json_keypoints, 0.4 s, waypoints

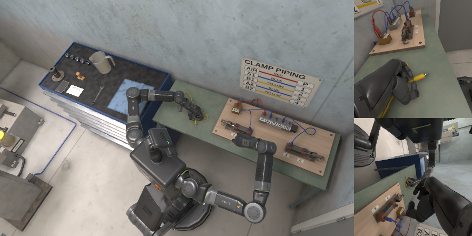R 425 -263 218, 50 36 -79, -58 82 0, 11, tips 18 28 106, 17 66 108, 7 44 74, -10 40 66, -21 39 60. L 434 115 -21, -30 -21 -93, -58 82 0, 7, tips 17 -31 106, 18 -63 108, 6 -43 74, -10 -40 66, -21 -39 60. Base. Camera -91 -534 1594, 25 42 -87, 66 -73 -16
{"right": {"points": [364.0, -305.7, 312.3, 433.5, -275.8, 217.9, 415.6, -250.3, 217.9], "thumb": [17.6, 28.5, 106.5], "index": [17.3, 65.7, 108.1], "middle": [6.6, 43.6, 74.1], "ring": [-9.6, 39.9, 66.1], "little": [-21.2, 38.7, 59.7]}, "left": {"points": [469.6, 139.7, 90.8, 426.2, 125.9, -21.0, 441.9, 103.7, -21.1], "thumb": [17.3, -30.9, 106.2], "index": [17.7, -63.0, 107.7], "middle": [6.0, -43.4, 74.0], "ring": [-9.8, -40.2, 65.8], "little": [-21.3, -39.0, 59.5]}, "base": [0.0, 0.0, 0.000]}

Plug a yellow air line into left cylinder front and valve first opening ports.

{"right": {"points": [364.2, -305.6, 312.1, 433.8, -275.7, 217.7, 415.7, -250.0, 217.7], "thumb": [17.5, 28.6, 106.4], "index": [17.2, 66.3, 108.1], "middle": [6.6, 43.6, 74.2], "ring": [-9.7, 39.9, 65.6], "little": [-20.7, 38.7, 59.1]}, "left": {"points": [469.6, 139.9, 90.3, 428.1, 123.2, -21.5, 439.7, 106.9, -21.6], "thumb": [17.3, -35.9, 106.2], "index": [17.7, -58.0, 107.7], "middle": [6.1, -43.4, 74.3], "ring": [-9.8, -40.3, 65.5]}}
